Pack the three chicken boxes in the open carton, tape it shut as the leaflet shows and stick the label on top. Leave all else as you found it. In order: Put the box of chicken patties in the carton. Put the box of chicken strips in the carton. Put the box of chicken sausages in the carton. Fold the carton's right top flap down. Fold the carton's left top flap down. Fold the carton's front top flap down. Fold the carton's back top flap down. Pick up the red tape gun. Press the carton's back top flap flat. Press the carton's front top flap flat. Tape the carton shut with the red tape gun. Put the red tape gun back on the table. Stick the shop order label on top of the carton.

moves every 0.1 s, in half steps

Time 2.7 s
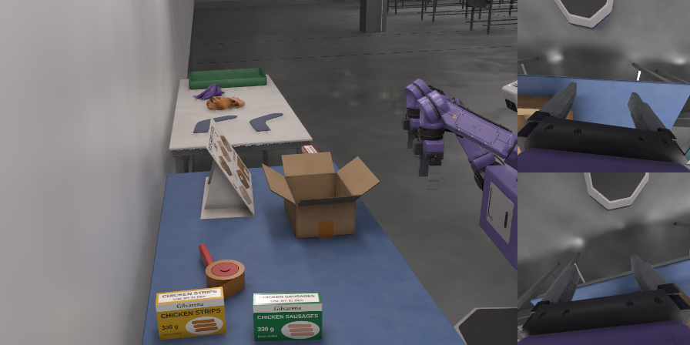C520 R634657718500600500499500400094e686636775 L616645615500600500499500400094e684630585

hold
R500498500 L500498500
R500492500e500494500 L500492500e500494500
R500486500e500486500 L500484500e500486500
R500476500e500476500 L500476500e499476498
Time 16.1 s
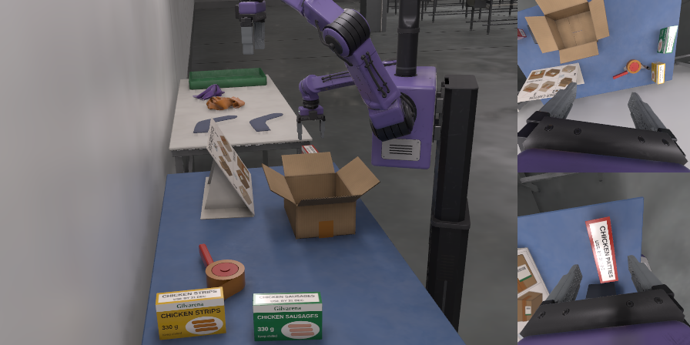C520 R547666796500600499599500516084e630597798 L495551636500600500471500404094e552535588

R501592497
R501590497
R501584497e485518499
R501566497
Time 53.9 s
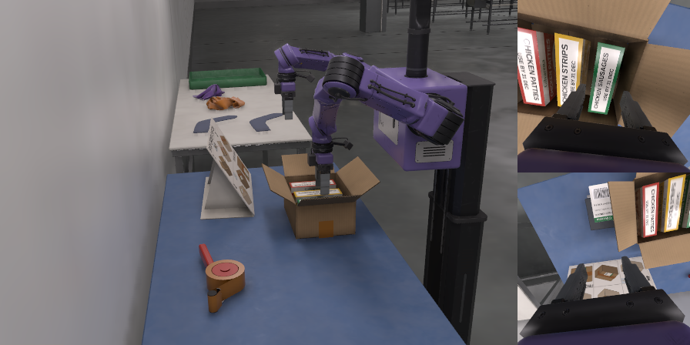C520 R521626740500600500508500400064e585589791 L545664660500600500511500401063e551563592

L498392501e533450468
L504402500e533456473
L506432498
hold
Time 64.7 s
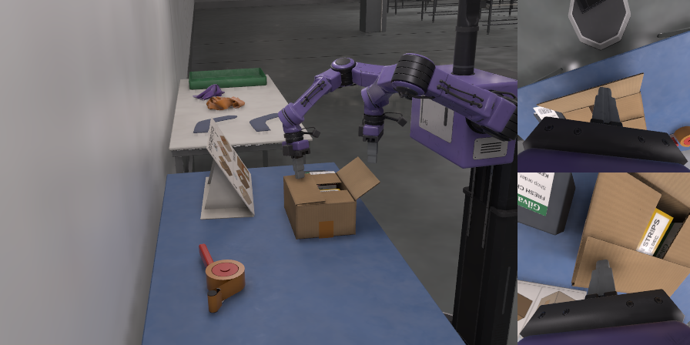C520 R530671699512598483558479421000e576591767 L589649672499600500460500409000e596563595

L561540486499526498500e493514494
L533572492499514498500e483534511
L514590497e477544519
L482558496500512500500e482538504
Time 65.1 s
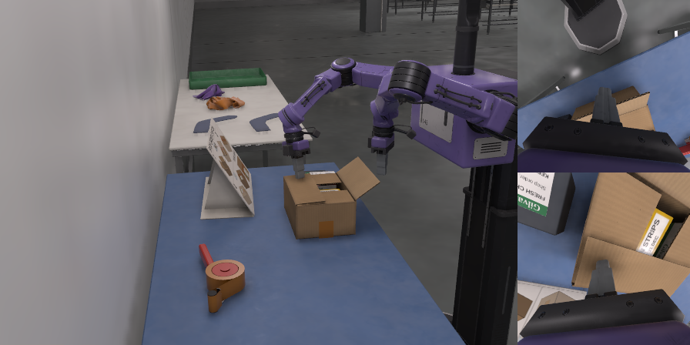C520 R530671699512598483558479421000e576591767 L595661671500600500452500413000e594567596

L447506494500524500500e492526484
L424464490500534500500e499514468
L417454491500538500500e499514470
L409466491501540502500e496520478
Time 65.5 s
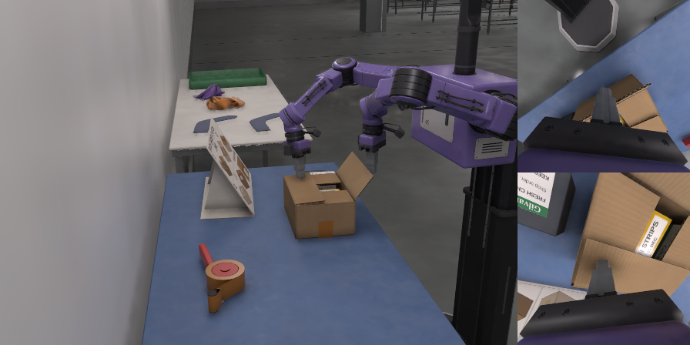C520 R530670699511598484558480421000e576591767 L585656669500600500436500423000e593571592

L403480492501540502500e492528486
L409492491500540500500e491532488
L419496490500540500500e490534495
L428506491500540500500e489538500
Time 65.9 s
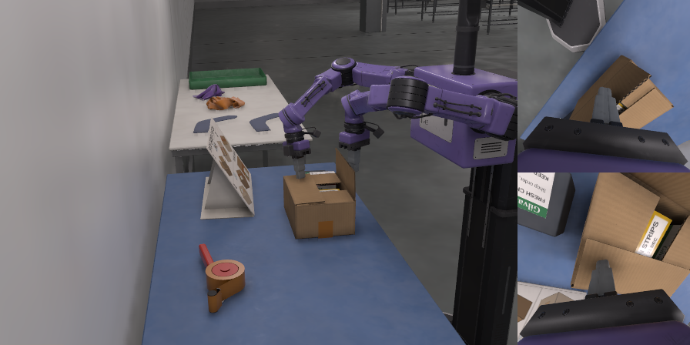C520 R530671699512598484558479421000e576591767 L571654668500600500421500438000e591576590

L429516493500540500500e489540504
L432526496501538502500e488548507
L435536497501538502500
L443544496501538502500
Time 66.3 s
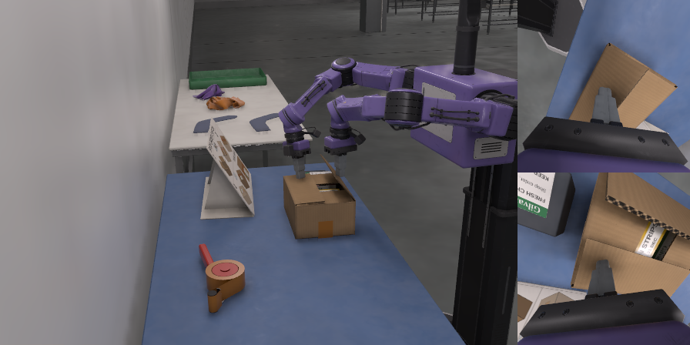C520 R530671699512598484558479421000e576591767 L559658667500600500408501461000e589583591

L447554496501540502500
L458560497499538503500
L468564499499536503500e495552510
L481554501500530500500e496544508
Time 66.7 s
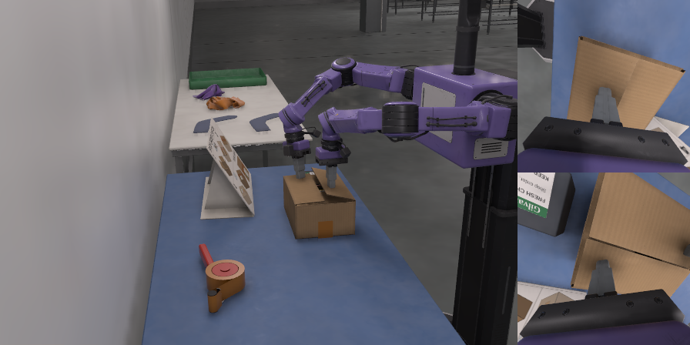C520 R530671699512598484558479421000e576591767 L553667666500600500402500479000e588592593

L490540502500520500500e499534503
L494522502500512500500
hold
hold
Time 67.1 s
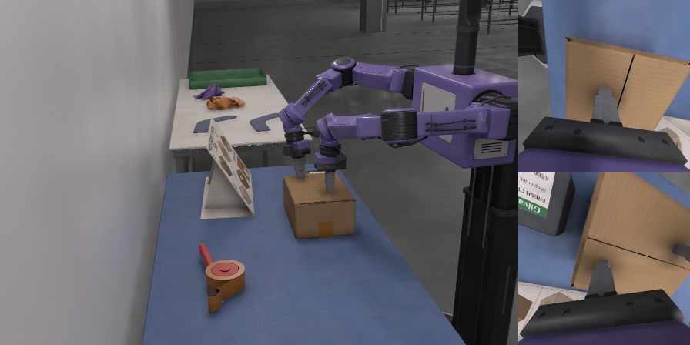C520 R530671699512598484558479421000e576591767 L552671666500600500401500489000e588596593

hold
R487474500 L507474502
R480442499 L516442503
R473416497 L523416504e505448485
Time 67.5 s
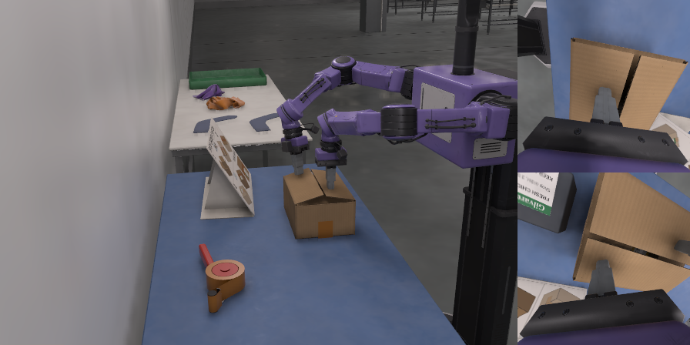C520 R528665699512598484558479421000e577590767 L553666666500600500401500489000e588593593

R473408497e500472494 L527408503e507448485
R475406497 L527406503e508446488
R476412498 L524412502e509450490
R482438498 L516438503e508462493
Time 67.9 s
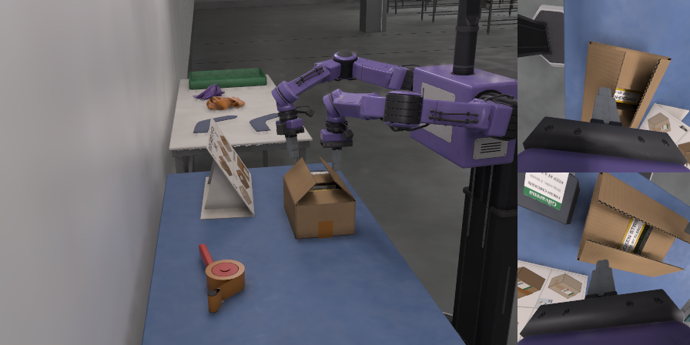C520 R524650698512598483558479421000e577585766 L557651667499600500401499489000e589584590

L509468501
hold
R499498498
hold
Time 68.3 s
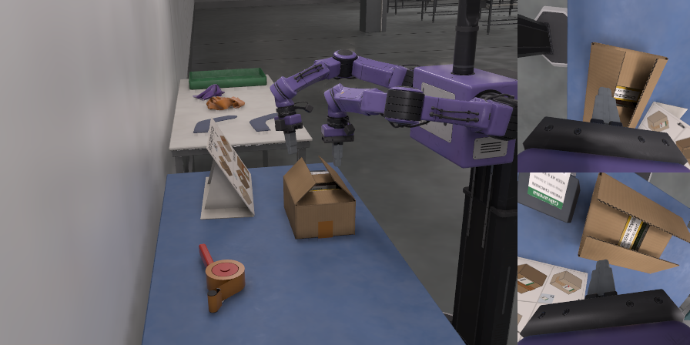C520 R524648698512598483558479421000e576583766 L558648667500600500401500489000e590582590

hold
B500500502
B498500509
B497500519
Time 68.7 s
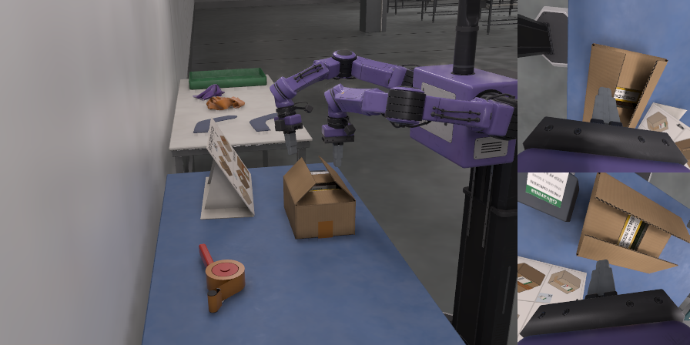C520 R523648697512598484559479422000e576583765 L558648666500600500401500488000e591582590

B495500530
L502498495 B493500539
R500500496 B491500548
B490499557
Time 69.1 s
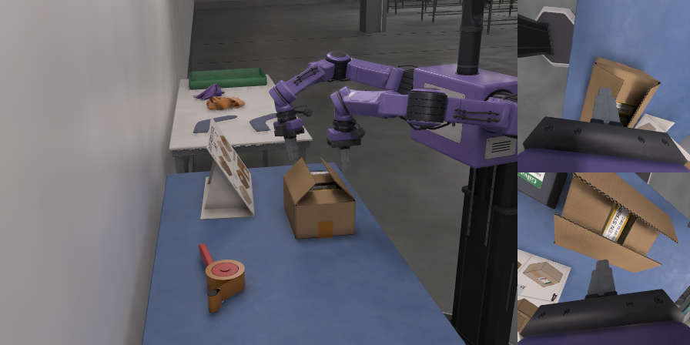C520 R524648683514598485567479428000e568583756 L561648655500600500402500478000e602582583

B489499565
B488499570
L501500497500498500500 B487499575
B486499579
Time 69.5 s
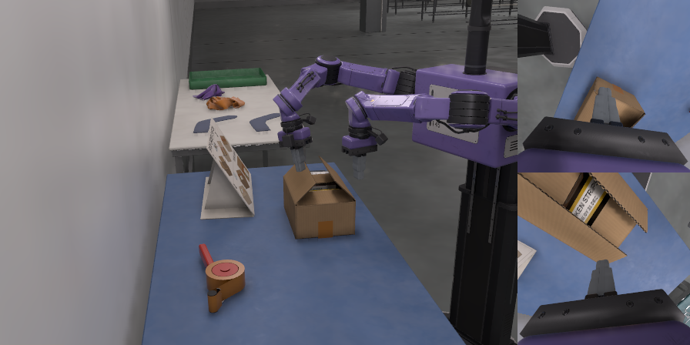C520 R528648656517598488579479443000e557583736 L570648636500600500409500459000e624582573

R502498499 B485499582
B485499584
B485499585
R500500500500498500500 B485499584
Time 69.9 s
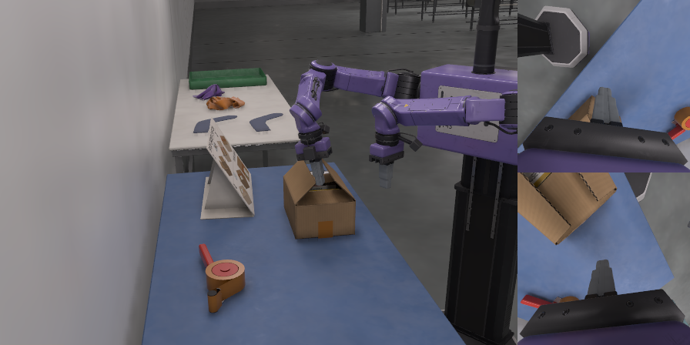C520 R543648622519598493592479466000e550583710 L588648615500600500424500435000e654581569

R500500500 B485499582
B486499578
B487499573
B488499567
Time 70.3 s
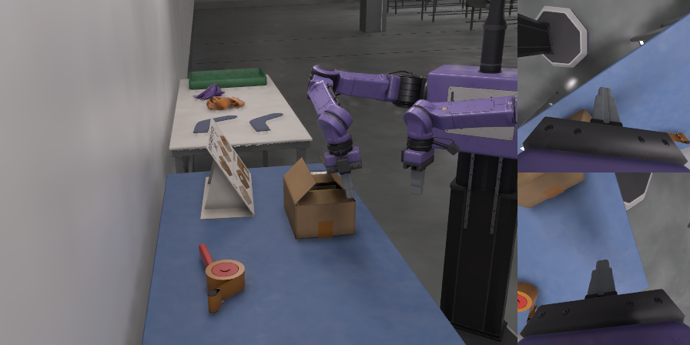C520 R561648598520598498597479488000e548583685 L607648601500600500440500420000e682581571

B489499560
L498500501 B491499552
R499500503 B492500543
B494500534
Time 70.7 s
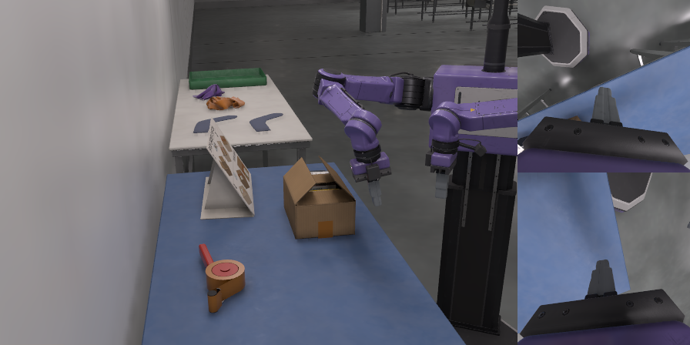C520 R576648585520598501598479503000e551583668 L621648595500600500452500412000e700581576

L499500503 B496500524
R496500501500502500500 B498500514
R496500501 L496500501500502500500 B500500504
B508500497
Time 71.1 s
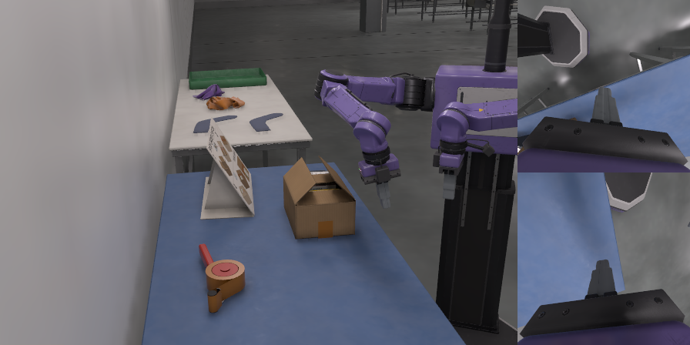C520 R579648582520598502598480505000e552583662 L624648593500600500455500411000e706581578

B519500492
B531499487
B541499483
B551499481
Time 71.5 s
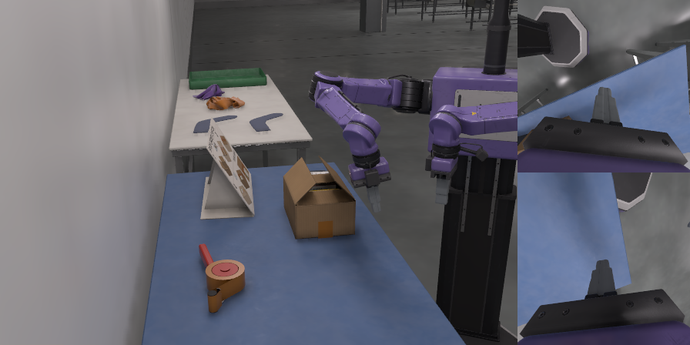C520 R572647575520598501598480502000e547583656 L617648585500600500452500412000e698581567

B558499480
B563498476
B567498475
R498502501 B569498476
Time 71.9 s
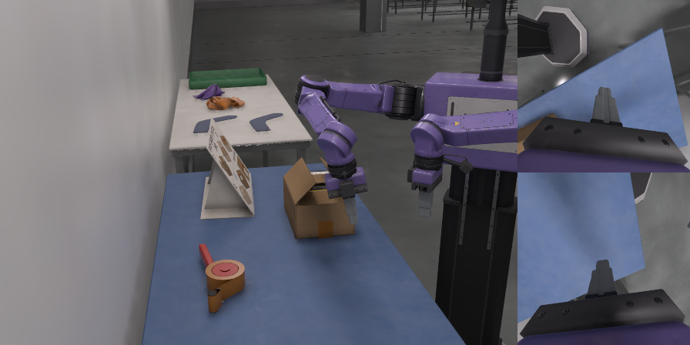C520 R552648556520598499598480495000e535583642 L598648563500600500445500416000e680582542

B568498477
B565498477
B560499479
B553499481
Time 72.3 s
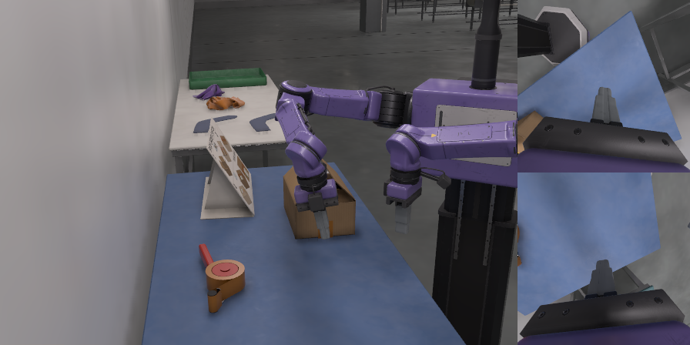C520 R533648540521598498597479488000e522583626 L579648543500600500440500420000e660582517

B545499483
R503496503 B535499487
B524499492
B512500497
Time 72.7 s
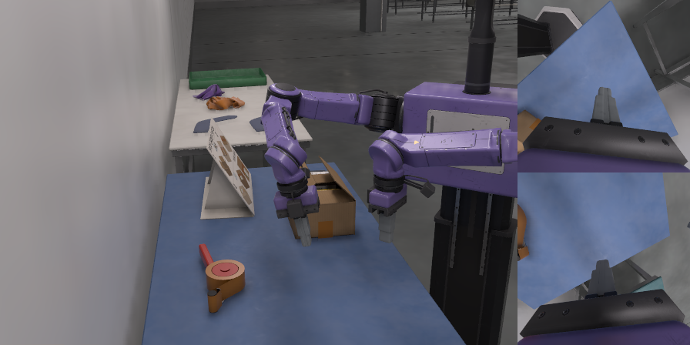C520 R523648533521598497597479485000e514583619 L569649535500600500437500422000e647582504

hold
hold
hold
hold
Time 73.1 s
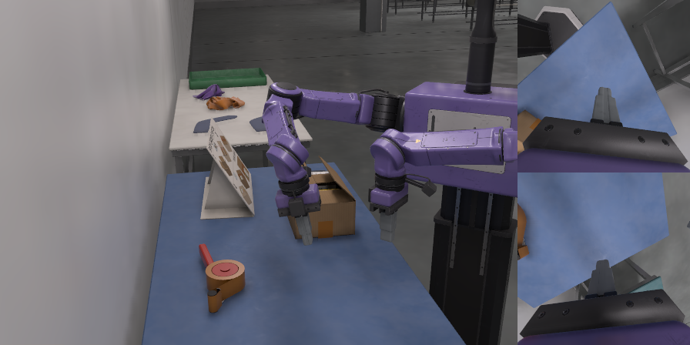C520 R524647533520598497597480485000e513583618 L570648535500600500437500422000e647582503

hold
hold
hold
R499500503500502500540
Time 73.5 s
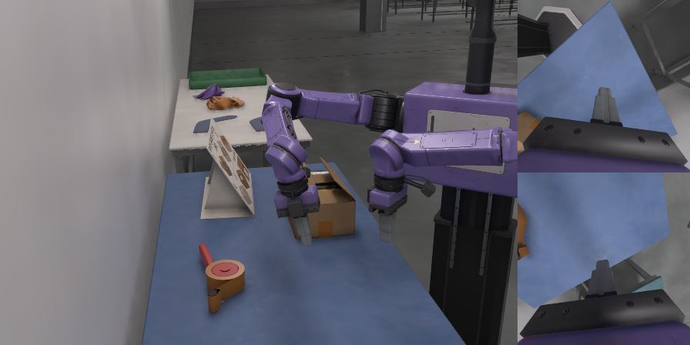C520 R524648533520598497597479485000e513583618 L570648535500600500437500422000e646582503

R487504511501516504540
R474512521502530506540
R464514529503542507522
R463516531504546509500
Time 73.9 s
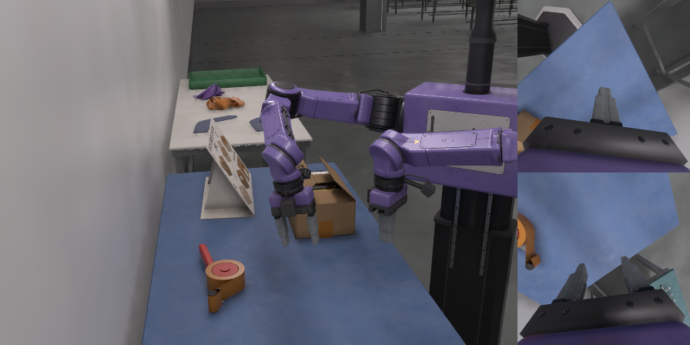C520 R519650537517599495593483468062e513583622 L570648535500600500437500422000e646582503

R461516534505548509500
R461516532505548509500
R461516532505546509500e497510533
R459516533504546509500e498508529
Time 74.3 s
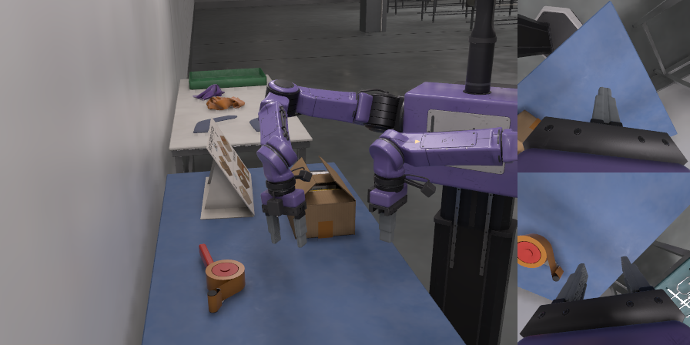C520 R512652542510599494581489443062e513583627 L570648535500600500437500422000e646582503

R460518534504546509500e499508530
R460516534504548509500e500504528
R461516534505548509500
R461514532505546509500
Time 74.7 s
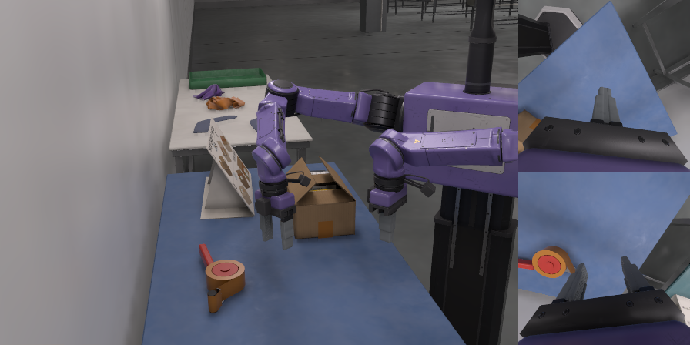C520 R505655548503600495562494422062e513584632 L570648535500600500437500422000e646581503

R460516534505546509500
R460516534504546509500
R460516534504548509500
R460516534504548511500
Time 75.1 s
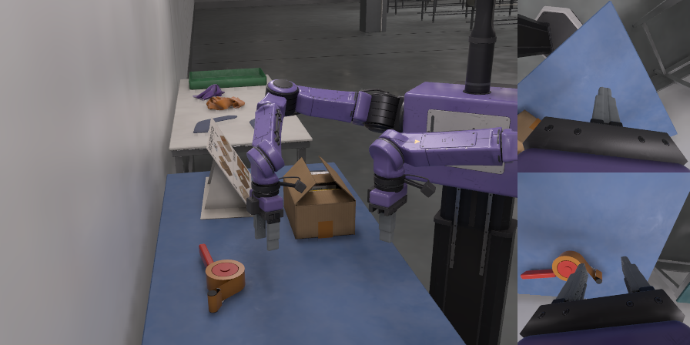C520 R498658554497600497539499408062e513584636 L570648535500600500437500422000e646582503

R461516534506546511500
R461516534505546509500
R461516534505546509500e500508513
R460516536505548509500
